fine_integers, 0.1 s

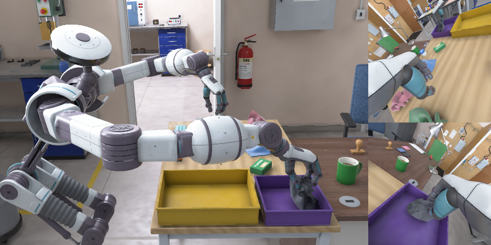R 986 -414 97, 15 2 -99, 98 9 15, 8, tips 15 44 153, 29 70 153, 6 75 154. L 721 159 166, 0 0 -100, -76 64 0, 24, tips 22 -36 153, 30 -80 155, 6 -80 155. Base. Camera 621 -1490 757, -3 93 -37, 100 2 -3
98617,-41427,9741,20504,22448,1752,771,1504,4406,15256,2880,6954,15340,599,7481,15424,72068,15936,16618,-13238,28484,48,2413,2163,-3593,15308,2957,-8044,15494,569,-8048,15455,0,0,0

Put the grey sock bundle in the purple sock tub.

98206,-41530,9257,20528,22426,1778,0,2425,7134,14246,2879,5447,14723,654,6568,15088,72071,15925,16620,-13238,28482,52,2443,2175,-3557,15316,2960,-8038,15496,571,-8130,15489,0,1,1
